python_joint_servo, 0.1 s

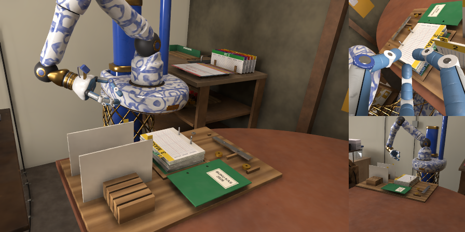R joints 67 46 -18 115 48 95 -23, 256 -216 217, 57 76 -31, 23 -51 -83, 20, tips 0 -18 147, 15 9 147, -16 9 147. Torso joints 549. Base. Camera 1072 -516 524, -77 51 -39, 53 84 6
arm.servo_j([1.174, 0.805, -0.316, 2.003, 0.841, 1.662, -0.395])
arm.gripper.move(0.020)
arm.move_thumb(0.000, -0.018, 0.147)
arm.move_index(0.015, 0.009, 0.147)
arm.move_middle(-0.016, 0.009, 0.147)
torso.move(0.549)
base.move(0.000, 0.000, 0.000)

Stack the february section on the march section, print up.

arm.servo_j([1.108, 0.767, -0.292, 1.866, 0.748, 1.633, -0.446])
arm.move_thumb(0.000, -0.019, 0.146)
